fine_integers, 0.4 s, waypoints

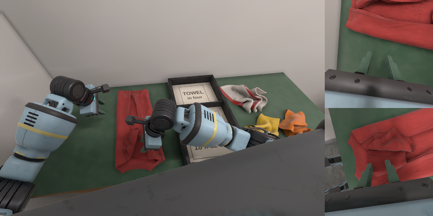R 384 -12 850, 5 37 -93, 99 -14 0, 32. L 589 132 882, 33 -20 -92, -93 9 -35, 36. Base. Head -15 52. Camera 130 -20 1398, 59 -16 -79, -26 -97 0
38370,-1192,85001,-21566,-18801,-4172,3162,58866,13216,88179,-19592,22349,-5644,3600,0,0,0,-2626,9091

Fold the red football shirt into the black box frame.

38443,-711,84807,-21535,-18699,-4085,3162,60188,13728,88395,-19335,22065,-5728,3600,2,-2,-1,-2630,9088
